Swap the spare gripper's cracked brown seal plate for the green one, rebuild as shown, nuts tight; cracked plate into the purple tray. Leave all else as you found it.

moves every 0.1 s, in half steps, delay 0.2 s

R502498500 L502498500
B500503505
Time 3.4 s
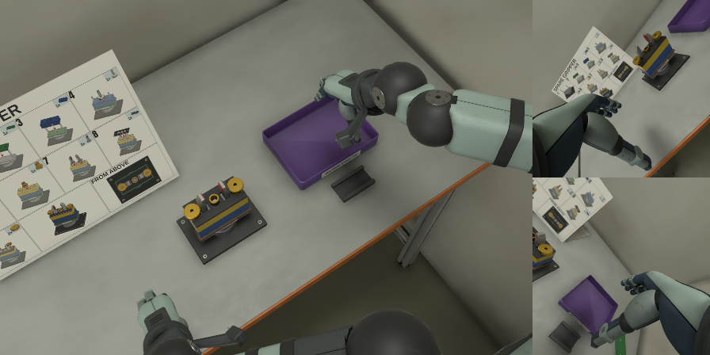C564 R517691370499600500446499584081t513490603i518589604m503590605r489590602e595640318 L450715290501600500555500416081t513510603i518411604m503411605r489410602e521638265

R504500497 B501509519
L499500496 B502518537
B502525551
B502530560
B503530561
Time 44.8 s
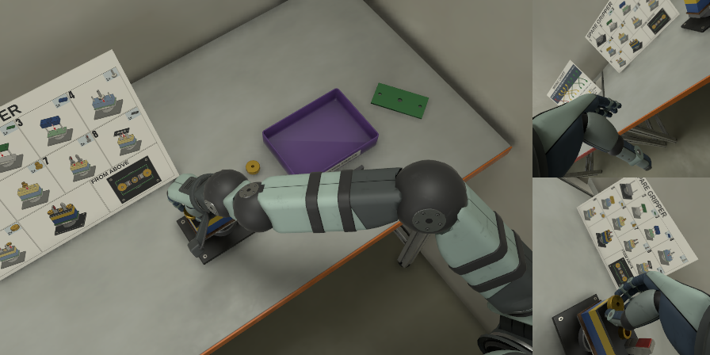C564 R452723343499600500417499555023t513523604i517559605m503558605r490552602e541656317 L427715240501600500576500435081t513510603i518411604m503411605r489410602e501638236

Rt500511497i500493499m501494499
Ri500494499
hold
R502498500500500500500
hold
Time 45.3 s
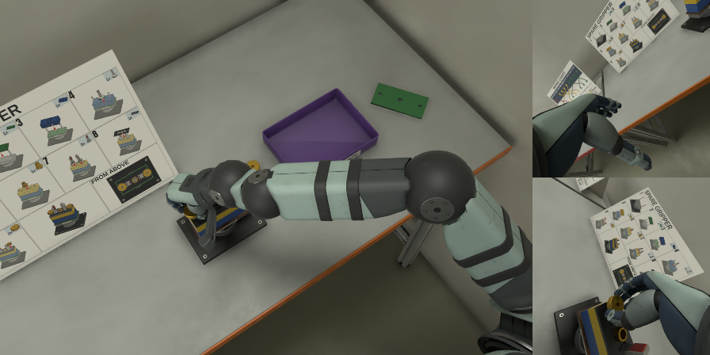C564 R452722343499600500412499547023t513522604i518558605m503558606r490552602e543655319 L427715240501600500576500435081t513510603i518411604m503411605r489410602e501638236

hold
R499484496
R490474489500498500500
R469490472500492500500
R451520459500488500500t500512497m500493498
R453558459500490500500t500514496i499492498m500493497
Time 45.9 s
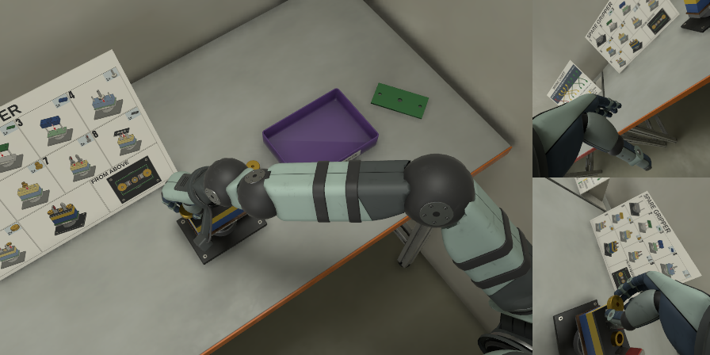C564 R449719340499600500411499545023t513522604i518558605m503558606r490552602e540656316 L427715240501600500576500435081t513510603i518411604m503411605r489410602e501638236

R465586469500492500500t501516495i499491498m501492497
R479600481500494502500
R486602486500496502500
R492586489t501514496i500493498m500493498
R494562491500498502500t500511497i500494498m500494498
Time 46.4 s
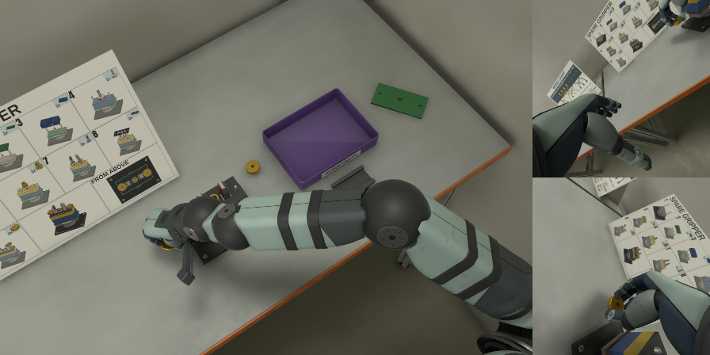C564 R439742332500600500408500539023t513523604i517558605m504558606r490552602e529669315 L426715240501600500576500435081t513510603i518411604m503411605r489410602e501638236

R499534494
R502516498i500494499
R504510501
R504508501t501509498i500496499m500495498
Rt500503499i500498499m500498499
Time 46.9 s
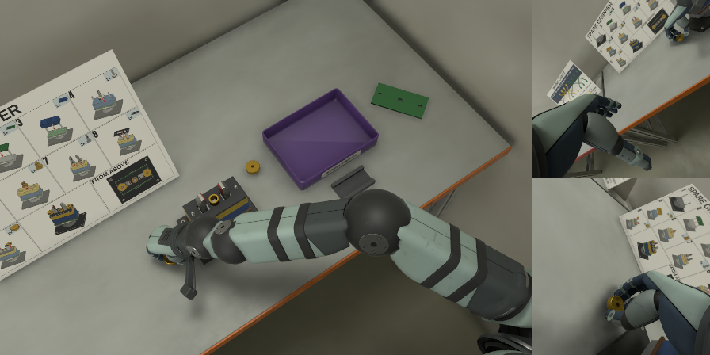C564 R438752331499600500407499538023t512522604i518558605m503558606r490552602e527675315 L427715240501600500576500435081t513510603i518411604m503411605r489410602e501638236

Rt500499500i500500499m500501500
Ri500501500r500501500
Rm500501500r500502500
Rt500499500i500501500m500501500r500502500
Rt500497500i500503500m500503500r500504500
Rt500492500i500507500m500507500r500508500
Rt500493500m500506500r500511500
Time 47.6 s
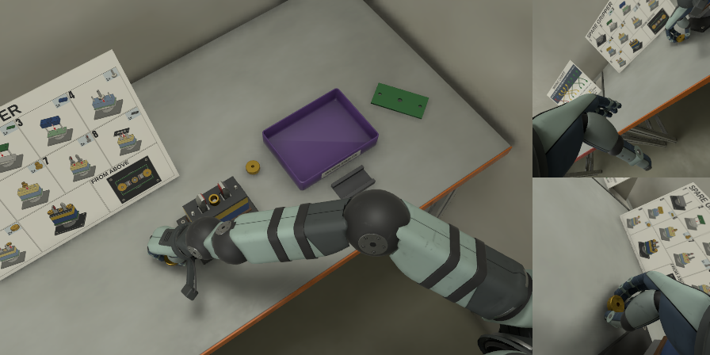C564 R438753331499600500407499538029t512519604i518560605m503561606r490555602e526675316 L427715240501600500576500435081t513510603i518411604m503411605r489410602e501638236

Rt500496500r500509500
Ri499500500m500500499
hold
hold
hold
R504480501t500497500i500504500m500504500r500503500
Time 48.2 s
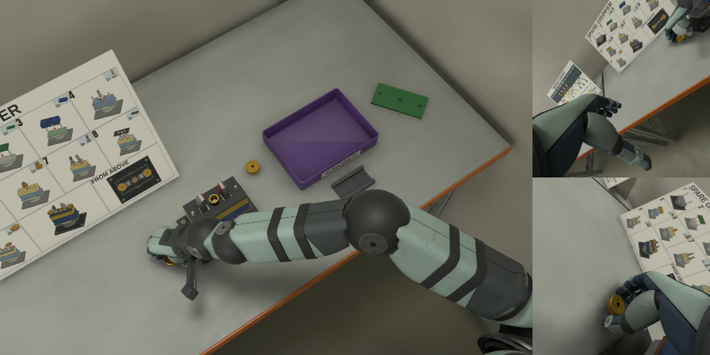C564 R438753331499600500407499538040t512513604i517565605m503565605r490566602e526675316 L427715240501600500576500435081t513510603i518411604m503411605r489410602e501638236

R507458505500504500500t500493500i501507500m500507500r500507500
R514424510498508500500t500491500i501509500m500508500r500508500e518466501
R520398513498512500500e526452500
R525386516500514500500
R530386522500518500500
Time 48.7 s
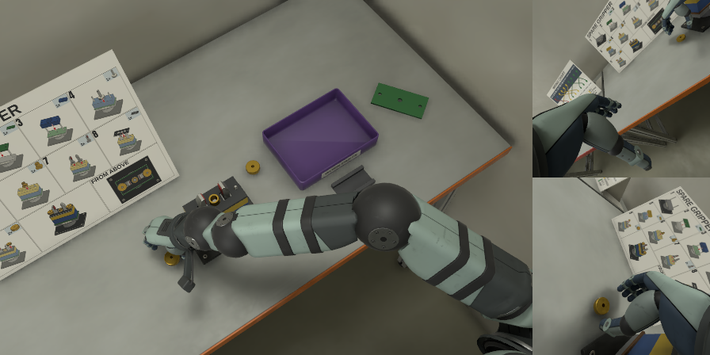C564 R440738333499600499410499543056t512505604i518574605m503573605r489574603e531667315 L426715240501600500576500435081t513510603i518411604m503411605r489410602e501638236

R544396534498528502500
R560408545496540503500
R564440548496542501500
R562472545498538502500
R553520538498534502500
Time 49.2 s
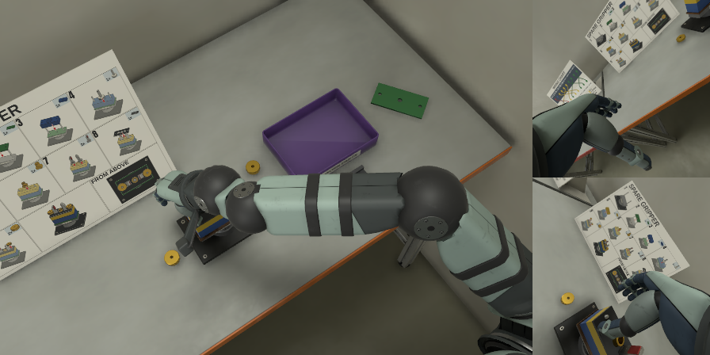C564 R453713343497600498426499567058t512504604i518575605m503574605r489574602e541653313 L427715240501600500576500435081t513510603i518411604m503411605r489410602e501638236

R544560534498528500500
R530574524498518500500
R518568511500510500500
R509550503
R504532499t501503500i500497500m500498500r500499500
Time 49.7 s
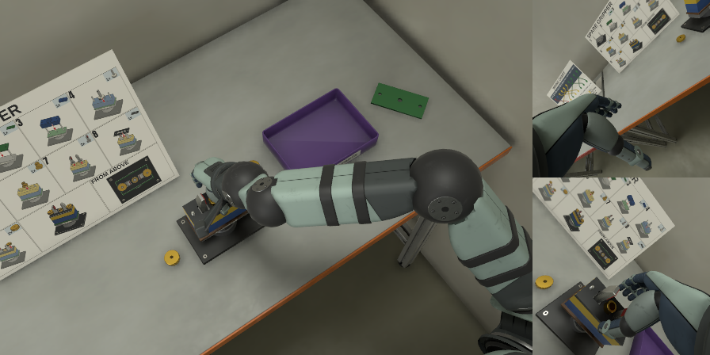C564 R462726350495600497442499582058t512504604i518575605m503574605r489574602e544654319 L426715240501600500576500435081t513510603i518411604m503411605r489410602e501638236

R504514497t501507500i500493500m500495500r500495500
Rt500510500i500490500m500491500r500492500
Rt500511500i500490500m500490500r500490500
Rt500505500i499496500m500499500r500495500
Rt501520497i499490499m500498499
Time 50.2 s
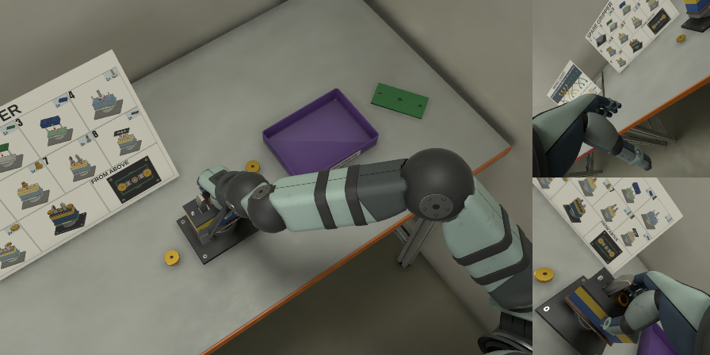C564 R462730350495600498443499582046t513509604i518568605m503568605r489568603e543656320 L427715240501600500576500435081t513510603i518411604m503411605r489410602e501638236

R504500497t502533491i499483497m500494498r500496499
Rt503536489i500481496m501492498r500495499
Rt503536489i500478496m501489498
hold
Rm500489498
Ri499478495
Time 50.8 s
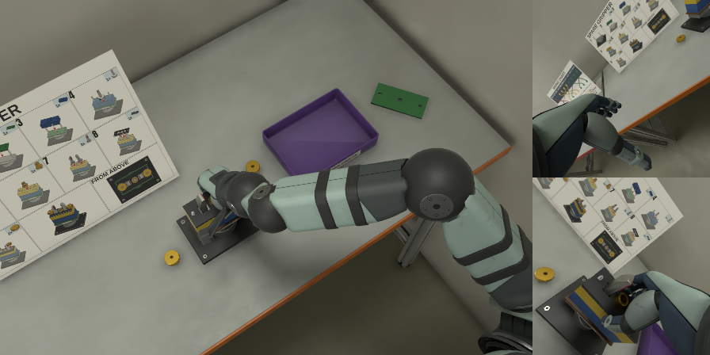C564 R462730350495600498443499582044t513512605i518568605m503568605r489568602e543656320 L427715240501600500576500435081t513510603i518411604m503411605r489410602e501638236

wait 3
R502484500
R502466500
R502442500
R505430495
R518436475
R533458452
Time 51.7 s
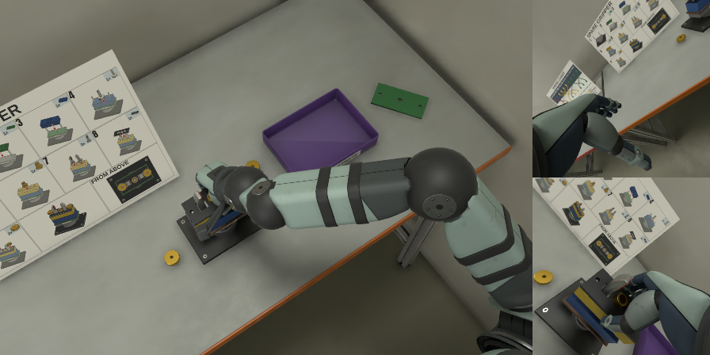C564 R462723350495600497443499582044t513511605i518568605m503568605r489567602e545652318 L426715240501600500576499435081t513510603i518411604m503411605r489410602e501638236

R543504439e526482498
R546546434e513494506
R545572436
R539582441
R535588450
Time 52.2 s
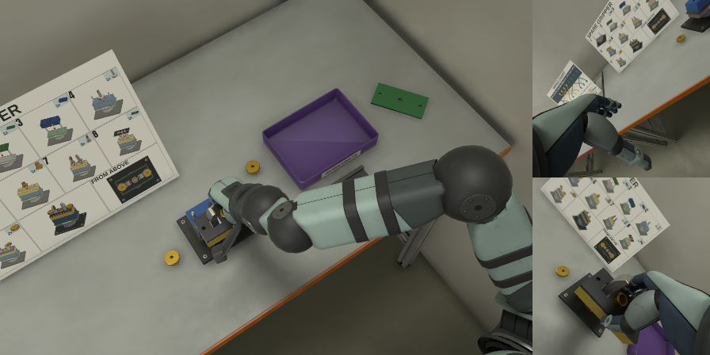C564 R472724336495600498443499582044t513511605i517568605m503568605r489567602e551647316 L427715240501600500576500435081t513510603i518411604m503411605r489410602e501638236

R528586461
R520570475
R514552484
R507528493
R504514497t501536488r501495499
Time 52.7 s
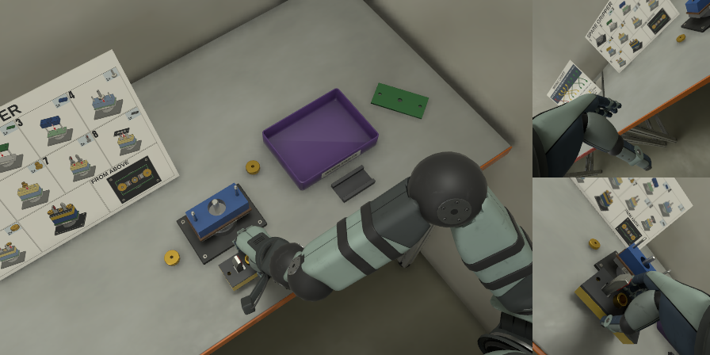C564 R478747325495600498443499582044t513511605i517568605m503568605r489567602e543653316 L426715240501600500576500435081t513510603i518411604m503411605r489410602e501638236

R502506500
R502506500t500528493i500483497m500492498r501496500
R504504499t500510499i500494500m500497500r500499500
R504500499t501500500i500501500m500501500r499500500
Rt500499500r499500500
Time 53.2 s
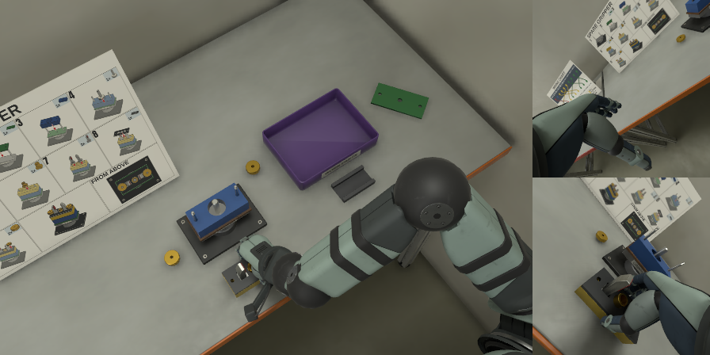C564 R479752325495600498443499582044t513511605i518568605m503568605r490568602e541655316 L427715240501600500576500435081t513510603i518411604m503411605r489410602e501638236

Ri500501500m500501500r500501500
Rt500499500r500501500
Rt500498500i500503500m500503500r500503500
Rt500493500i500506500m500507500r500506500
Ri500507500m500507500r500507500
Rt500496500i500504500m500504500r500504500
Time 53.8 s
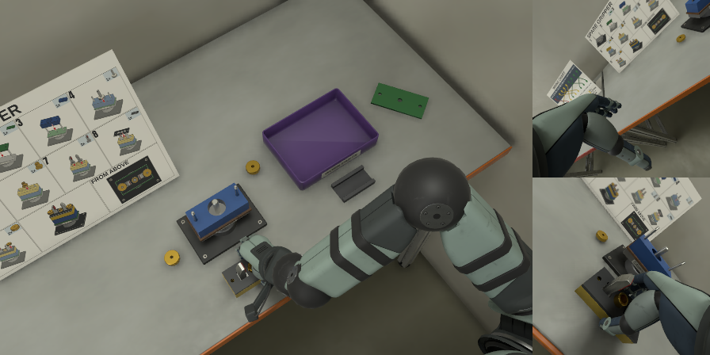C564 R479752325495600498443499582054t513506605i518573605m503573605r489572603e541655317 L427715240501600500576500435081t513510603i518411604m503411605r489410602e501638236

Rt499500500i500500499m501500500r501501500
Ri500498500m500498500
Rt500501500i500498500m500498500
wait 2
R502482500t500502500i500497500m500497500r500498500
R502464502t500506500i500493500m500493500r500494500
R501438504t500509500i500490500m500490500r500491500
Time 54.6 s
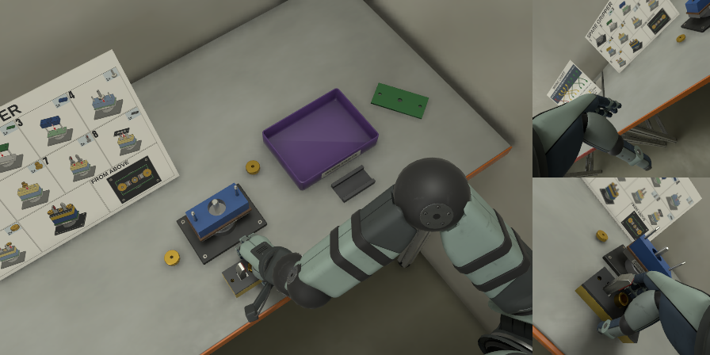C564 R479752325495600498443499582059t513504605i518575605m503575605r490575603e542655316 L427715240501600500576500435081t513510603i518411604m503411605r489410602e501638236

R496416511500502500500t500511500i500489500m500489500r500489500
R484408527t500510500i500489500m500489500r500489500
R472412543502502498500t500510500i500495500m500495500r500489500
R462422557501502496500t500508500i500495500m500495500r500494499
R458438565501502496500t500504500i500496500m500496500r500496499
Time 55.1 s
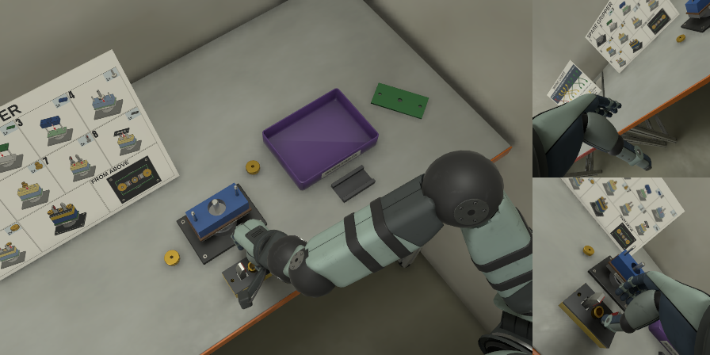C564 R476732329495600498443499582031t513516605i518560605m503560605r490561603e550647314 L427715240501600500576500435081t513510603i518411604m503411605r489410602e501638236

R451468577503502495500i500499500m500499500
R449500577504504497500t500506498i500497499m500498499
R462528555t500501500i500499500m500499500
R484542527502500500500t500502500i500498500m500499500
R498540511t500503500i500498500m500499500
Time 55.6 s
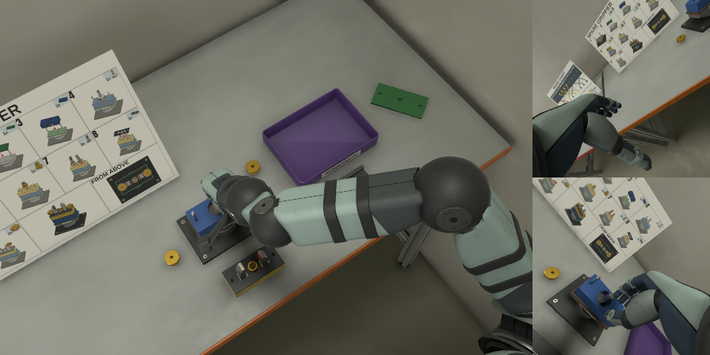C564 R463723348499600500446500584019t513524604i518555605m503556605r490556602e541654315 L426715240501600500576500435081t513510603i518411604m503411605r489410602e501638236

R504528501t500499500i500500501
R504514499i500501500
R502504500
Rt500499500
Rt500501500i500498500m500499500
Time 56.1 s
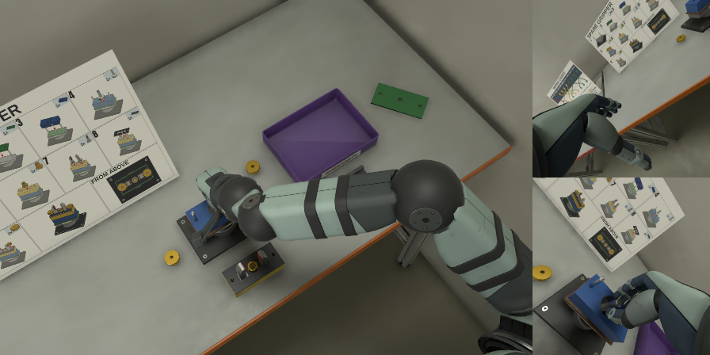C564 R462731350499600500445499584018t513524604i518555605m503555605r490556602e539657317 L427715240501600500576500435081t513510603i518411604m503411605r489410602e501638236

Rt500505500i500496500m500495500r500496500
Ri500496500
Rt500504500i500495500m500495500r500496500
Rt500501500i500499500m500499500r500496500
Rt500505498i500497499m500499499
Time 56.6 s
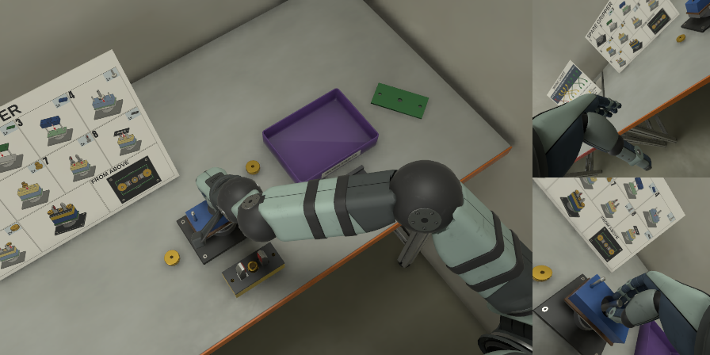C564 R462731350499600501445499584011t513527604i518551605m503551605r490552602e539657317 L427715240501600500576500435081t513510603i518411604m503411605r489410602e501638236

Ri500498499r500494500
Rt500504499m500499500
Rt500502500
hold
Rt501502500
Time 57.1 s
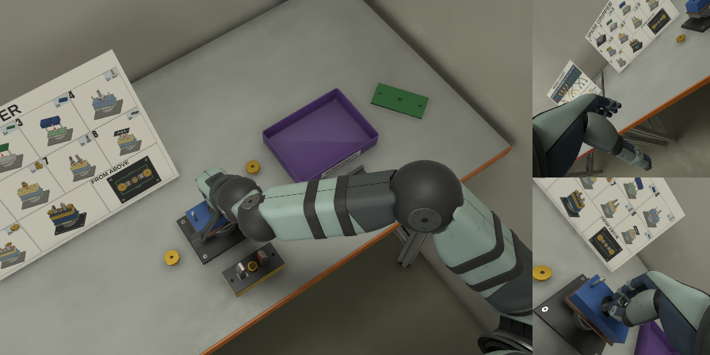C564 R462731350499600501446499584007t512530604i518550605m503549605r490545602e539657317 L427715240501600500576500435081t513510603i518411604m503411605r489410602e501638236

R504496499
R504482499i500497500
R502462500t501503499
R504440501m500499500r500499500
R513428504t500504499
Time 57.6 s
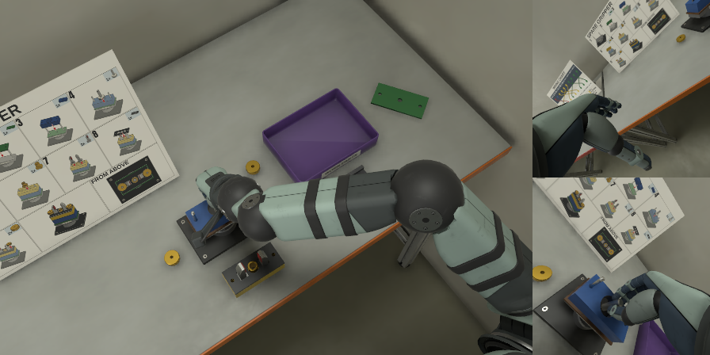C564 R462729350499600501446499584007t513529604i518550605m503549605r490545602e540656316 L426715240501600500576500435081t513510603i518411604m503411605r489410602e501638236

R533426519i499497499
R554436536
R577466549i500496499m500499500e563476537
R587502553
R572550543
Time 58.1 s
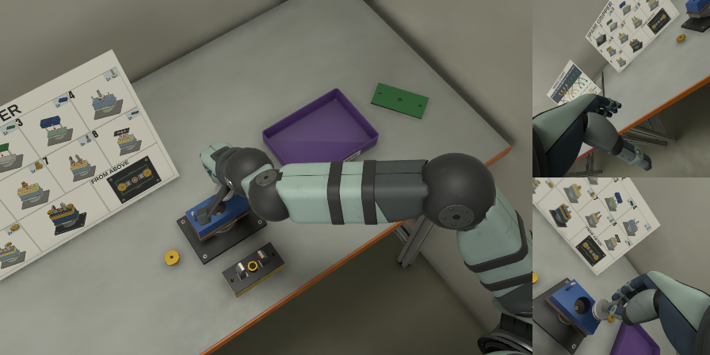C564 R470711355499600501445499584006t513530604i517549606m503548605r490544602e552647318 L426715240501600500576500435081t513510603i518411604m503411605r489410602e501638236

R549586529
R531606517
R525608514
R520588509
R517564505
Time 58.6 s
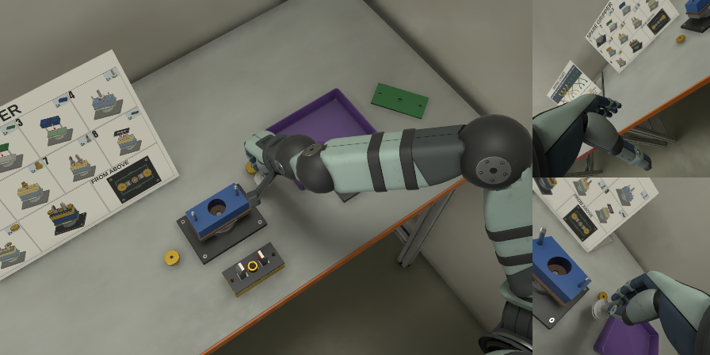C564 R485731365499600500445499584006t512530604i518549606m503548605r490544602e559652331 L427715240501600500576500435081t513510603i518411604m503411605r489410602e501638236

R508536501
R504518499
R502510498
R502508498t501503499i499498499
Rt500501500i500499500
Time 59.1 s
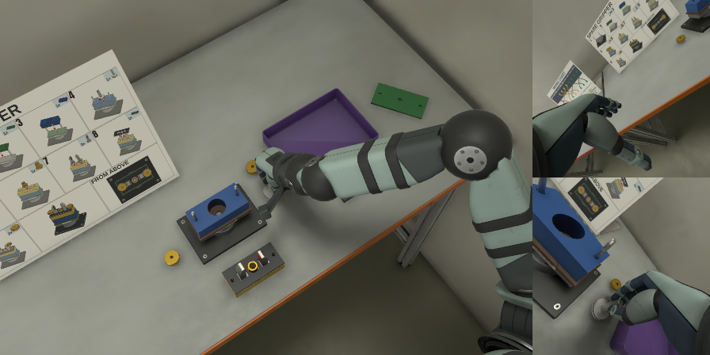C564 R487744366499600501445499584006t512530604i518549606m503548605r490544602e557656334 L427715240501600500576500435081t513510603i518411604m503411605r489410602e501638236

R502500500t500499500i500501500m500501500
Rr500501500
Rt500499500i500501500m500502500r500502500
Rt500499500i500502500m500502500r500502500
Rt500497500i500503500m500504500r500504500
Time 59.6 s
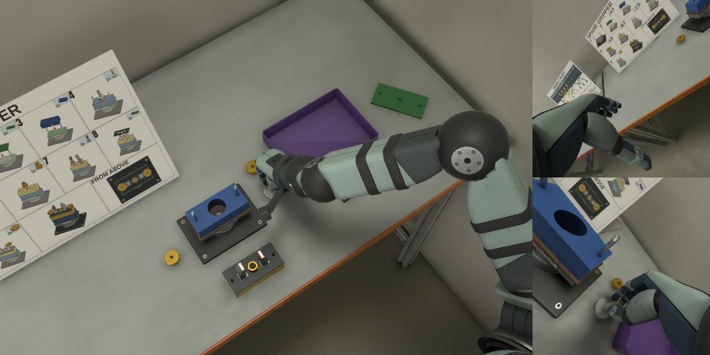C564 R487745366499600501445499584008t512528604i518550606m503549605r490544602e556657334 L427715240501600500576500435081t513510603i518411604m503411605r489410602e501638236

Rt500495500i500506500m500506500r500507500
Rt500496500i500504500m500504500r500509500
hold
hold
hold
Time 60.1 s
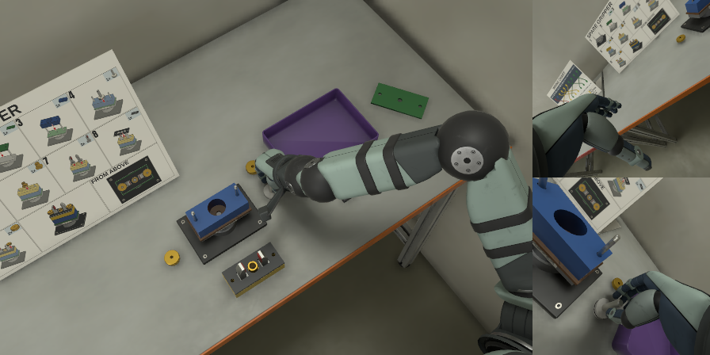C564 R487745366499600501445499584019t512524604i518555606m503555605r490553602e556657334 L427715240501600500576500435081t513510603i518411604m503411605r489410602e501638236

R500482498t501499500i500501500m500501500r500502500
R495462495t500496500i500504500m500505500r500505500
R484444488t500492500i500508500m500508500r500508500
R477434481t500490500i500510500m500510500r500510500
R473430480t500489500i500511500m500511500r500511500
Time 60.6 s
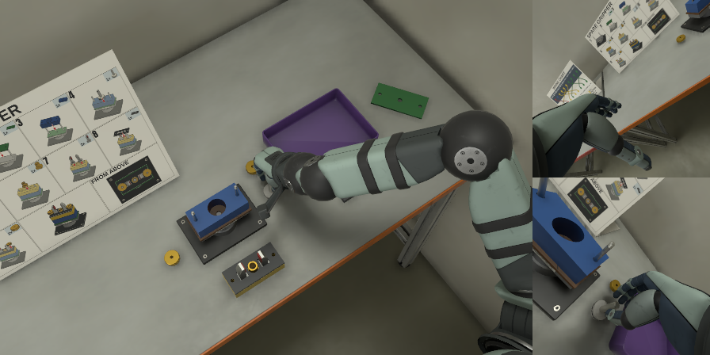C564 R486740366499600501446499584024t512521604i518558606m503558605r490558602e557654331 L427715240501600500576500435081t513510603i518411604m503411605r489410602e501638236

R471432480t500488500i499511500m500511500r500511500
R464440475t500491500i499509500m500509500r500508500
R457452470m500505500
R448476464500498500500
R443500458
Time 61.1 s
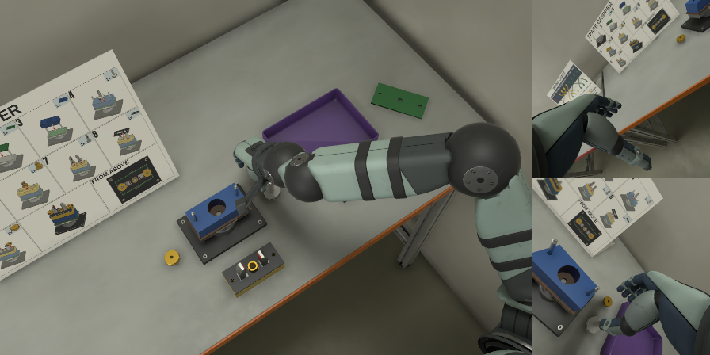C564 R477722360499600500446499584055t512506604i517574606m503574605r490574602e553649322 L427715240501600500576500435081t513510603i518411604m503411605r489410602e501638236

R447524462
R457542470
R475554482
R493558491
R502546498
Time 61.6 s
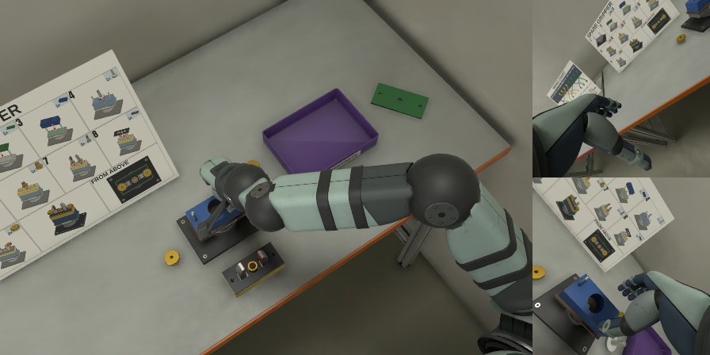C564 R463727350500600500445500583058t512505604i517575606m503574605r490575602e541656317 L426715240501600500576500435081t513510603i518411604m503411605r489410602e501638236

R504530499
R504516499
hold
hold
Rt500502500m500498500r500498500
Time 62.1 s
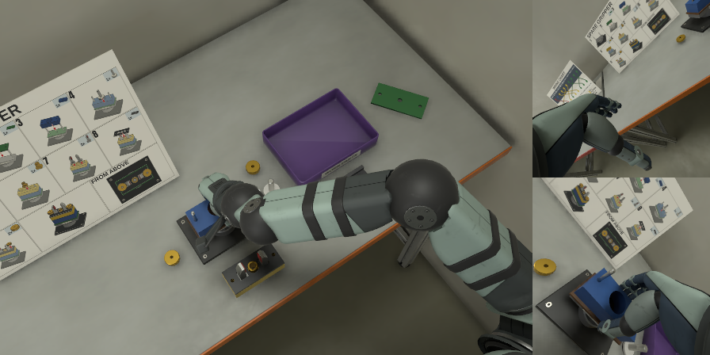C564 R462737350499600501445499583058t512505604i517575606m503574605r490575602e539659318 L427715240501600500576500435081t513510603i518411604m503411605r489410602e501638236

Rt500506500i500497500m500495500r500494500
Rt500509500i500493500m500492500r500491500
Rt500505500i500490500m500495500r500495500
Rt500499500i500491500m500501500r500501500
Rt501508499i500500499m500498499r500499500
Rt501517498i500497499m500496499r500498500
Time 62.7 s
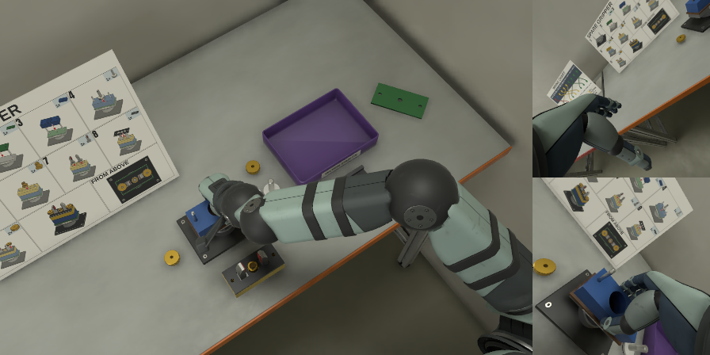C564 R462737350499600501445499583047t512509605i517569606m503569606r490569602e539659318 L426715240501600500576500435081t513510603i518411604m503411605r489410602e501638236

Rt502523496i500492499m500493499r500497500
Ri500490499
Rt501522496i500488499m501491499r500496500
hold
hold
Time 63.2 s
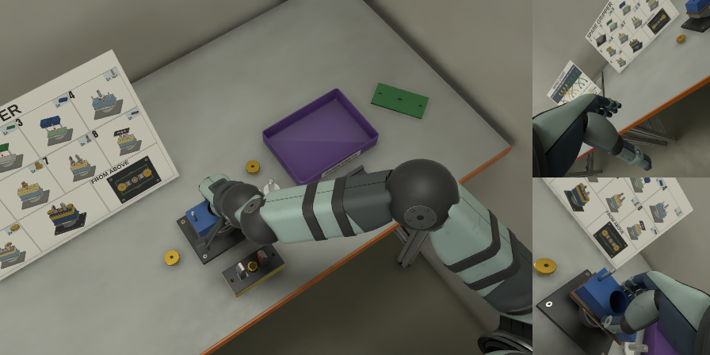C564 R462737350499600500445499583045t513512604i517569605m503569605r490569602e539659318 L427715240501600500576500435081t513510603i518411604m503411605r489410602e501638236

hold
R502480500
R502458500e508490501
R502438500
R504426499
R506418499
